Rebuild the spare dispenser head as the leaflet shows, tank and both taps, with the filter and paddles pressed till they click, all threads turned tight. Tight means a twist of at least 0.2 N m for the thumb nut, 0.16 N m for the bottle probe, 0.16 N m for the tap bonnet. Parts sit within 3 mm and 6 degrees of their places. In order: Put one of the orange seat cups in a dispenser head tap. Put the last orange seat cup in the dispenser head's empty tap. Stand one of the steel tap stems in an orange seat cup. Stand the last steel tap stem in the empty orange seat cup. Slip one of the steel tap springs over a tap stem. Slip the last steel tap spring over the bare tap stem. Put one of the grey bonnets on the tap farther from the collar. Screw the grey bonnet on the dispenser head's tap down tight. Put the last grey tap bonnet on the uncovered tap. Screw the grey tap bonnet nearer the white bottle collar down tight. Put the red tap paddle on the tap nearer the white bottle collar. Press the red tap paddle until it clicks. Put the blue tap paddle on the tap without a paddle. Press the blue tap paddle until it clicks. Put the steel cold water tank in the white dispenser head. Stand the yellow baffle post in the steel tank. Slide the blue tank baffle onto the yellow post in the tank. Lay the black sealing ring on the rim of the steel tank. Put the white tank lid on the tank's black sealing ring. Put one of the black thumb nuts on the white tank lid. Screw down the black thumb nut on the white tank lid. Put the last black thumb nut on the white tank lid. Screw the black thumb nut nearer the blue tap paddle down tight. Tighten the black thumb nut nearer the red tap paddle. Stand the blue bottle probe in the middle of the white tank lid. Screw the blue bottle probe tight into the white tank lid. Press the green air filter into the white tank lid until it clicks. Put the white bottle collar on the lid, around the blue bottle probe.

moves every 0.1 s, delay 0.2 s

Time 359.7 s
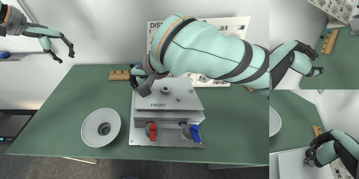C549 R499561307501600500418501558032t512517604i520562605m505562605e584545281 L435540329500600500445500417028t512481605i520441605m506440606e374524260

R500499499500446501500t500503500i500497500m500498500
R500499499500446500500t500505500i500495500m500496500
R501498499501450500500i500495500m500496500e472500508
R501498499501469501500t500499500i500495500m500496500
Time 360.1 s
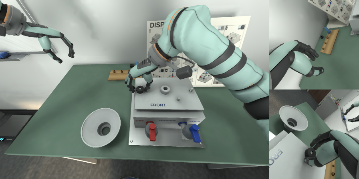C549 R499561307500600500401500489028t513519604i520559605m505560605e577553283 L435540329500600500445500417028t512481605i520441605m506440606e374524260

R500499498500494500500i500495500m500496500
R501499498500523499500i500495500m500496500
R501499499500544499500i500495500m500496500
R501499499500552499500i500499500m500496500e524497493
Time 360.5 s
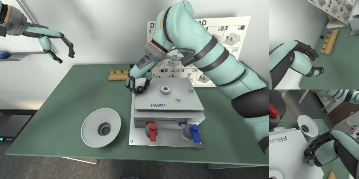C549 R499561307500600500403500478024t513518604i520554606m505555605e576554283 L435540329500600500445500417028t512481605i520441605m506440606e375524260

R501499499501554500500t500501500i500499500m501500500
R501499499501554500500t500506499i499497499m500498499e514478496
R501498499501553500500t501511498i499494498m500496498
R501498499501554500500t501514497i499492497m499493497
